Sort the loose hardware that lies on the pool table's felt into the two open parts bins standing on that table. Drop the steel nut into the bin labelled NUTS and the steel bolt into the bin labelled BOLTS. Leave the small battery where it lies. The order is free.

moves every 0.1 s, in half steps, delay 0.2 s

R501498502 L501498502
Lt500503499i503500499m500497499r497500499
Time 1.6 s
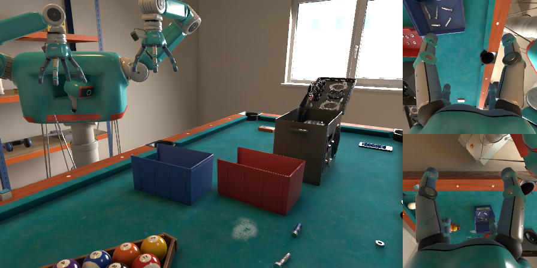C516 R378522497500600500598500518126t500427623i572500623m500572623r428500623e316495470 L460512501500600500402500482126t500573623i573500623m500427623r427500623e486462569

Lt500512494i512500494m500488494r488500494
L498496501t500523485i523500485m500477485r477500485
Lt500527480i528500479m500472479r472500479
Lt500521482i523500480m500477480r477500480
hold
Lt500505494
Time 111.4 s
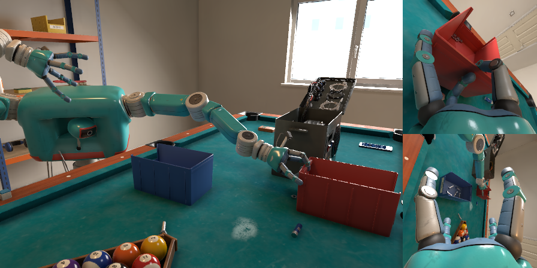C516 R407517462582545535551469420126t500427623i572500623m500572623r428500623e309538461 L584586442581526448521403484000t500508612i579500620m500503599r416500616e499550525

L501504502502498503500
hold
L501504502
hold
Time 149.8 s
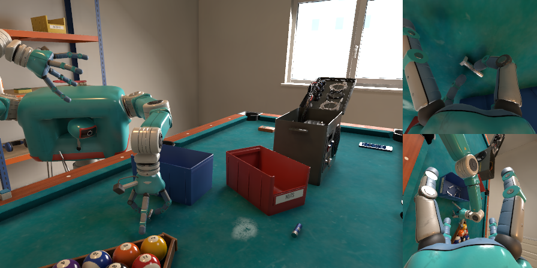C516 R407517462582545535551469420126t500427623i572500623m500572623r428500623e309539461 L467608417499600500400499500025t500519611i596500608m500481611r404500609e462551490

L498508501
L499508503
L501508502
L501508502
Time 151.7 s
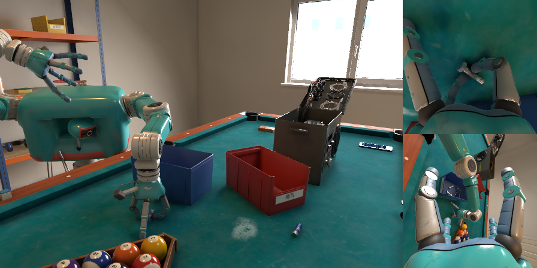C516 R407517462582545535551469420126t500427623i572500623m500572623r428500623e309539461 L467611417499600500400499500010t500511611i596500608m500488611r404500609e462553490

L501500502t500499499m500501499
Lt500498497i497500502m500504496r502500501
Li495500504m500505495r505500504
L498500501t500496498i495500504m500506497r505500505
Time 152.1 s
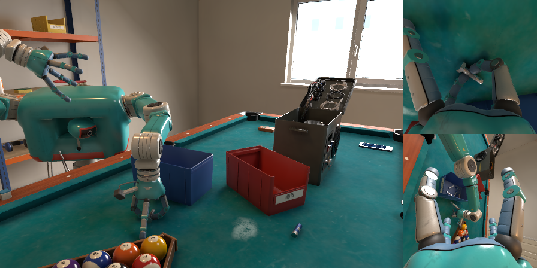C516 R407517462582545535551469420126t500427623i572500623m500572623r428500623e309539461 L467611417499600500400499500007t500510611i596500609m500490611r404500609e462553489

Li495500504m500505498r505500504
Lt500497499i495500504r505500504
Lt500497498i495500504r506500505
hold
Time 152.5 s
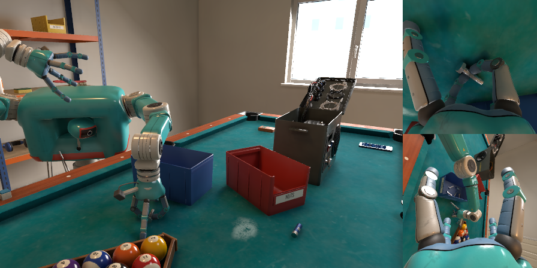C516 R407517462582545535551469420126t500427623i572500623m500572623r428500623e309539461 L467611417499600500400499500006t500509611i592500612m500490611r408500612e462553489

Li495500504
hold
L500494500
L500486500
L499480503i495500504
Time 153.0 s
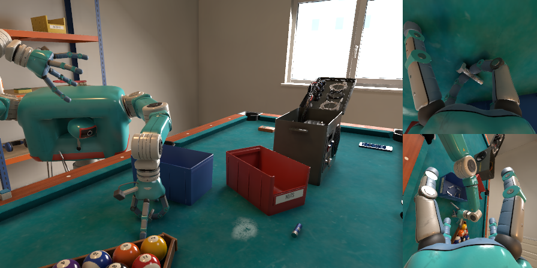C516 R407517462582545535551469420126t500427623i572500623m500572623r428500623e309539461 L467611417499600500400499500006t500509611i591500613m500490611r408500613e462553489

L499476503
L499474503
L498472501
L500470500
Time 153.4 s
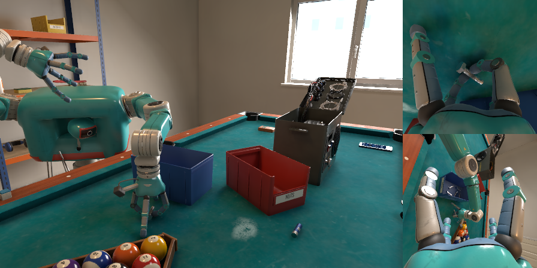C516 R407517462582545535551469420126t500427623i572500623m500572623r428500623e309539461 L467608417499600500400499500006t500509611i587500616m500490611r413500616e462551490

L501468502
L499476503
hold
hold
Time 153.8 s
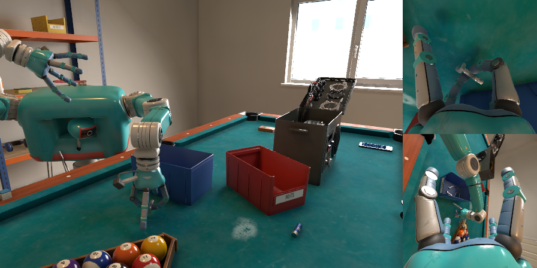C516 R407517462582545535551469420126t500427623i572500623m500572623r428500623e309539461 L467602417499600500400499500006t500509611i586500617m500490611r413500616e462548490

hold
hold
L499480503499496498500
L499462503499492498500
L501442504499490498500
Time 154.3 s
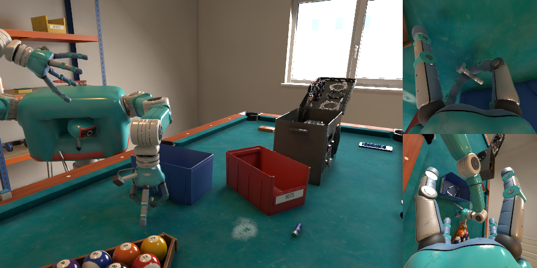C516 R407517462582545535551469420126t500427623i572500623m500572623r428500623e309539461 L467600417499600499400499499006t500509611i586500617m500490611r413500616e462547490

L499430506497488499500
L500418507497484499500
L501408509499482498500
L503406519499480498500
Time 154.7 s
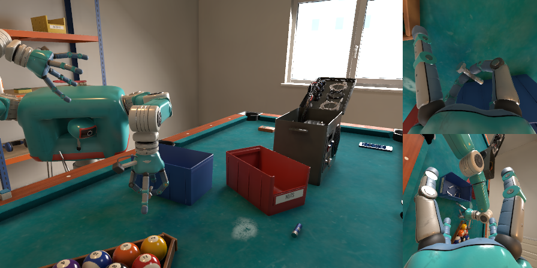C516 R407517462582545535551469420126t500427623i572500623m500572623r428500623e309539461 L467587418500600498401500490006t500509611i586500617m500490611r413500616e463540491

L504416531497478499500
L511440545497472499500
L513466554500468500500
L513484559503466501500
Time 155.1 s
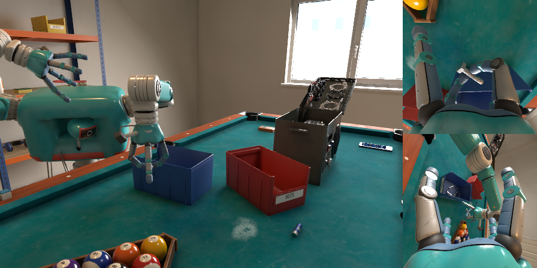C516 R407517462582545535551469420126t500427623i572500623m500572623r428500623e309539461 L468571422501600496403500476006t500509611i586500617m500490611r413500616e469531497

L514492560503466501500
L514496560501464502500
L514496560501464502500
L514494560501466502500
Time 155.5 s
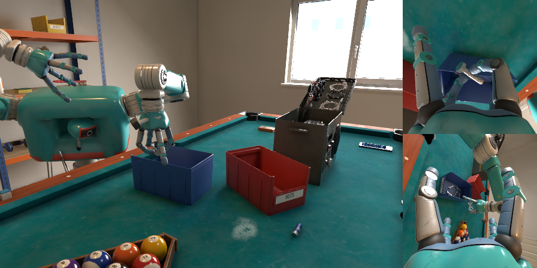C516 R407517462582545535551469420126t500427623i572500623m500572623r428500623e309539461 L471568435502600498412500452006t500509611i586500617m500490611r413500616e481529507

L514494560501466502500
L514494560501464502500
L513496559503464501500
L513500559503466501500
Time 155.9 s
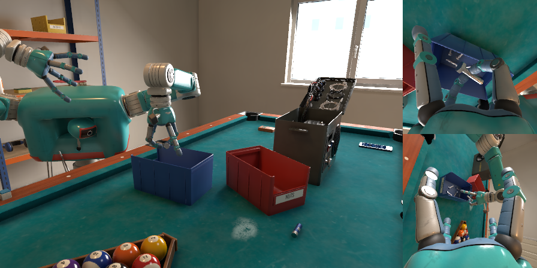C516 R407517462582545535551469420126t500427623i572500623m500572623r428500623e309539461 L474567448501600499428500431006t500509611i586500617m500490611r413500616e490528519

L512510557501468502500
L511538548501478502500
L509564538500488500500
L503580519500494500500e515518522
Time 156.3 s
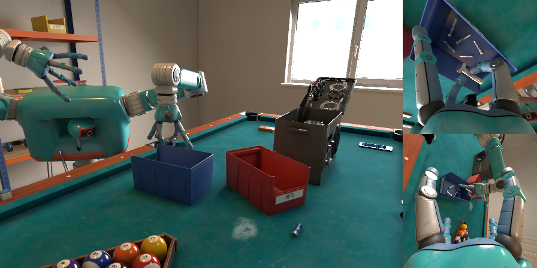C516 R407517462582545535551469420126t500427623i572500623m500572623r428500623e309539461 L477569460500600500447500415006t500509611i586500617m500490611r413500616e497529529

L500582507e509520506
L499574503e506522498
L501560502e504516499
L500544500i501500499m500506496
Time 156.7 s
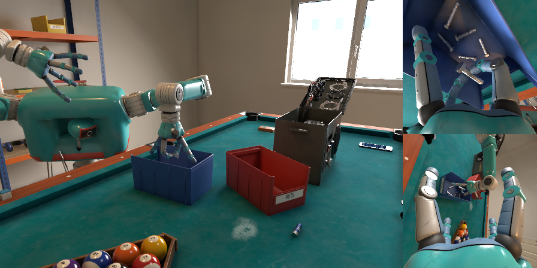C516 R407517462582545535551469420126t500427623i572500623m500572623r428500623e309538461 L478587463501600500451501413006t500509611i586500617m500490611r413500616e499533532

L500530500
L499514503
L499502503
hold
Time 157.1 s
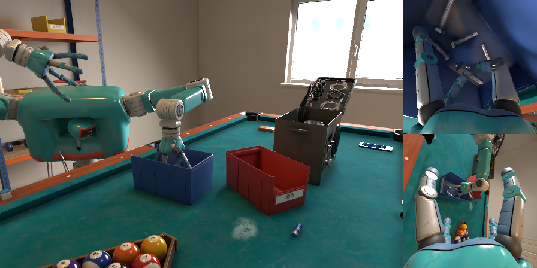C516 R407517462582545535551469420126t500427623i572500623m500572623r428500623e309539461 L478597463501600500450500413006t500509611i584500618m500490611r413500616e500535531

hold
Lt500498499i503500498m500504498
Lt500499499i501500499m500502499
Lt500501500i501500500m500499500
Lt500502500m500498500
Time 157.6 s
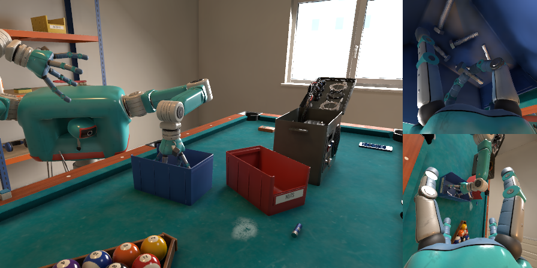C516 R407517462582545535551469420126t500427623i572500623m500572623r428500623e309539461 L478597463501600500450500413006t500510611i584500618m500490611r413500616e500535532

Lt500503500m500496500
Lt500504499m500496499
Lt500508500i506500496m500493500r496500497
Lt500506500i509500494m500494500r495500496
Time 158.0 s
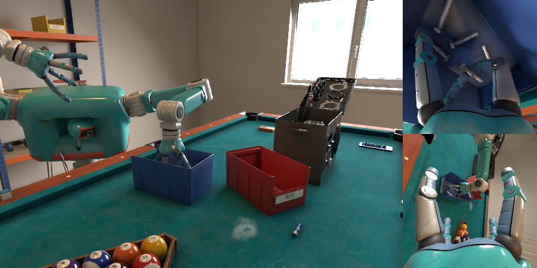C516 R407517462582545535551469420126t500427623i572500623m500572623r428500623e309539461 L478597463501600500450500413011t500512611i584500618m500488611r413500616e500535531

Li510500492
Li508500494r496500497
Li506500495
Li505500495
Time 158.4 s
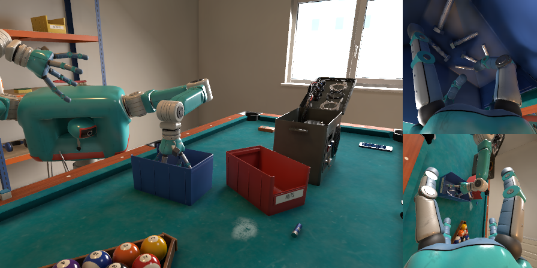C516 R407517462582545535551469420126t500427623i572500623m500572623r428500623e309539461 L478597463501600500450500413023t500519611i590500614m500482611r410500614e500535531

Lr497500497
Lr497500497
Lr497500497
L498496501i502500498r498500498
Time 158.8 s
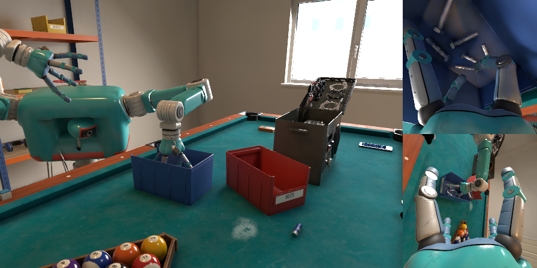C516 R407517462582545535551469420126t500427623i572500623m500572623r428500623e309539461 L478597463501600500450500413024t500519611i594500611m500481611r407500611e500535531

L498480501i502500498
L499462503500498500500i502500498
L501442502i502500498r496500496
L501428502500496500500i502500498
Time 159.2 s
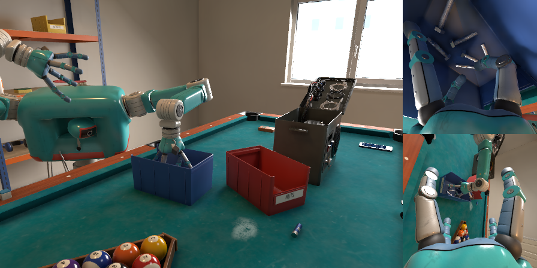C516 R407517462582545535551469420126t500427623i572500623m500572623r428500623e309539461 L478593463501600500451500413024t500519611i592500612m500481611r408500613e499534532

L501414502500496500500i502500498
L504408499498494501500
L519418499497488499500
L534438496494478499500i504500497
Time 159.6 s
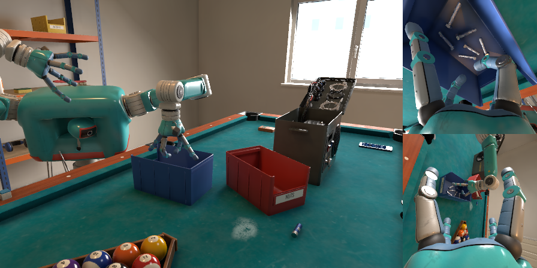C516 R407517462582545535551469420126t500427623i572500623m500572623r428500623e309539461 L478576463500600500454500411024t500519611i590500614m500481611r408500612e498530532

L543464495493470500500
L545484496493466500500
L545494496493464500500i503500497
L545496496491462501500i503500497
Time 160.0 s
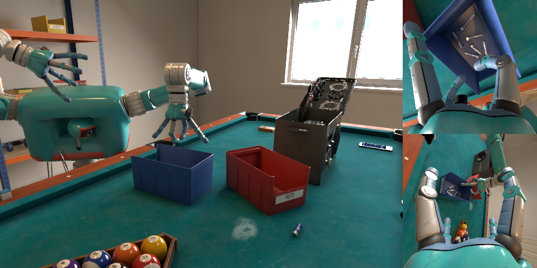C516 R407517462582545535551469420126t500427623i572500623m500572623r428500623e309539461 L487567462501600495473495404024t500519611i593500611m500481611r408500612e498528534

L544498494490462500500i503500497
L543498495490464500500i502500498
L544498497493464500500
L545498496493464500500
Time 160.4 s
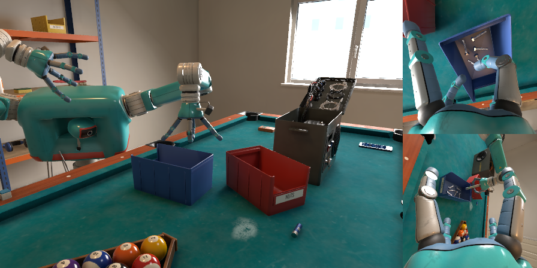C516 R407517462582545535551469420126t500427623i572500623m500572623r428500623e309539461 L497567460502599489500489401024t500519611i593500612m500481611r408500612e500528537

L544498494490464500500i502500498
L543498495490464500500i504500496e501496509
L544496497491462501500
L543496495491462501500
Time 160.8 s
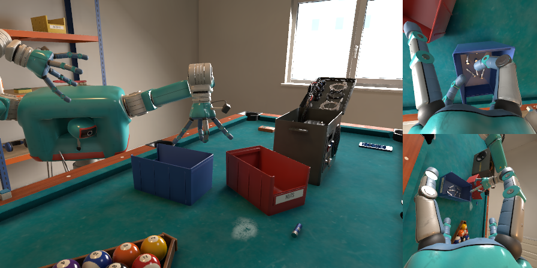C516 R407517462582545535551469420126t500427623i572500623m500572623r428500623e309539461 L507568459506599484528483405024t500519611i591500613m500481611r408500612e500529538

L544498494492464498500
L544498494492464498500
L543498495491464501500
L544498497491464501500
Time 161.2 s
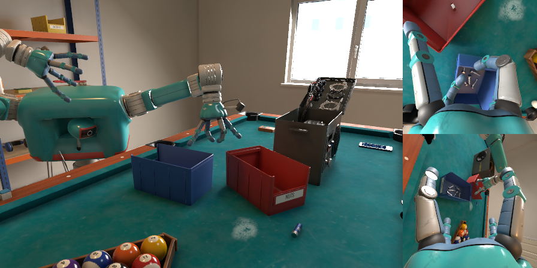C516 R407517462582545535551469420126t500427623i572500623m500572623r428500623e309539461 L517567458511597480553477418024t500519611i592500612m500481611r408500612e500529538

L544498494492464498500
L544496494492462498500
L543496495491462501500
L544498497491464501500
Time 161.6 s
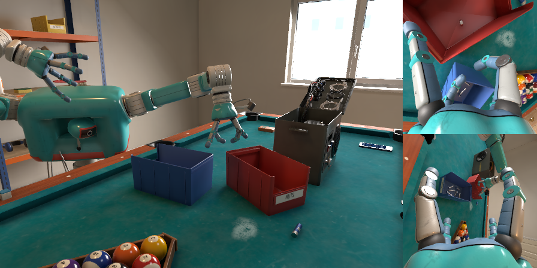C516 R407517462582545535551469420126t500427623i572500623m500572623r428500623e309539461 L526568456516596478573473437024t500519611i592500612m500481611r408500612e500530537

L544498494492464498500
L543498492492464498500
L543496495491464501500
L544496497491464501500
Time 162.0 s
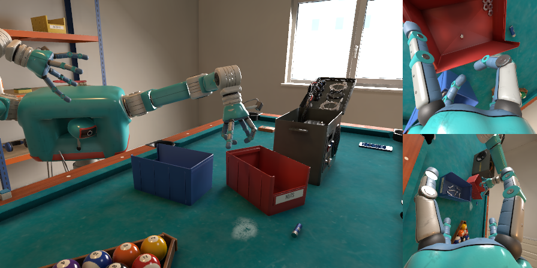C516 R407517462582545535551469420126t500427623i572500623m500572623r428500623e309539461 L537568455523595477589470465024t500519611i592500612m500481611r408500612e499531533

L544498494490462500500
L543502492492462498500
L543510495494466499500
L540524495496470498500
